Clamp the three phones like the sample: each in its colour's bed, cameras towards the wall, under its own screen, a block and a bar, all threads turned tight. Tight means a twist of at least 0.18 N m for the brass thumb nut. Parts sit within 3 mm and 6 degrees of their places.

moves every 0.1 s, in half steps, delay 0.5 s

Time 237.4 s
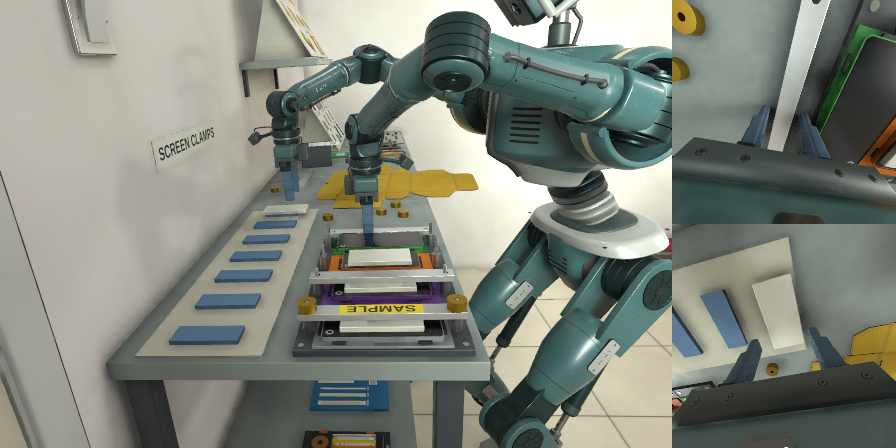C519 R466573514500600500507500600066e520500563 L510584471500600500492500400040e539498409

hold
hold
hold
hold
hold
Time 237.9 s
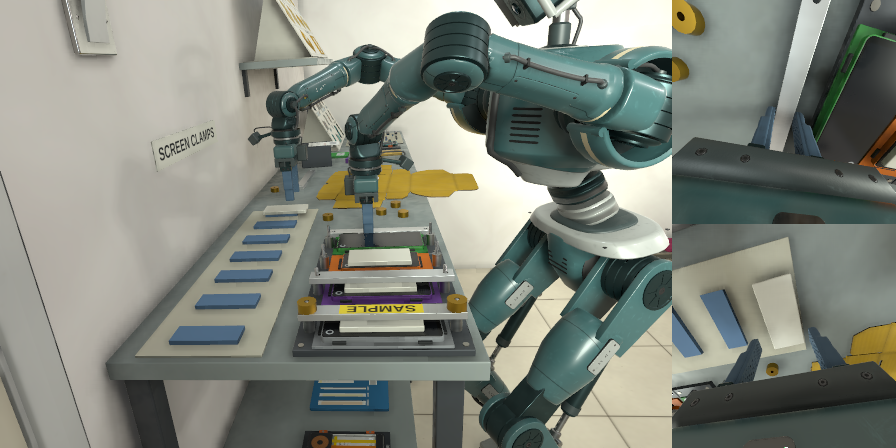C519 R466573514500600500507500600066e520500563 L510584471500600500492500400023e539498409

hold
L500496500
L500478500
L499452497
L498428495
L497416487
L497432458
L494458427
L495482410
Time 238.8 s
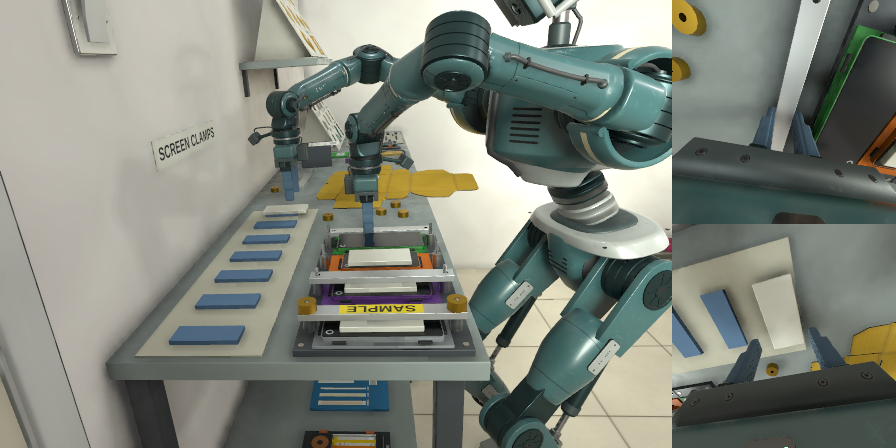C519 R466573514500600500507500600066e520500563 L510581471500600500492500400023e540495408

L494494402
L492500402
L492500402e536500435
L493500404
